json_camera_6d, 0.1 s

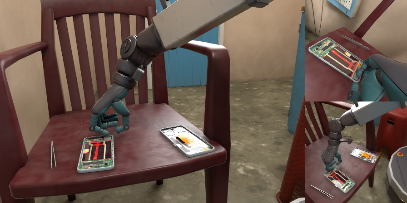R -104 91 659, 21 96 19, -97 23 -10, 4, tips 17 32 104, 18 64 105, 7 37 87, -8 32 78, -18 32 70. Camera 719, -3 -96 -29
{"arm": {"position": [-0.104, 0.091, 0.659], "rotation": [0.139, 0.162, -0.977, -0.968, 0.232, -0.100], "gripper": 0.004, "thumb": [0.017, 0.032, 0.104], "index": [0.018, 0.064, 0.105], "middle": [0.007, 0.037, 0.087], "ring": [-0.008, 0.032, 0.078], "little": [-0.018, 0.032, 0.070]}}

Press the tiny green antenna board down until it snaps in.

{"arm": {"position": [-0.105, 0.094, 0.659], "rotation": [0.139, 0.162, -0.977, -0.968, 0.231, -0.100], "gripper": 0.004, "thumb": [0.017, 0.031, 0.104], "index": [0.018, 0.064, 0.104], "middle": [0.007, 0.037, 0.087], "ring": [-0.008, 0.032, 0.078], "little": [-0.017, 0.032, 0.071]}}
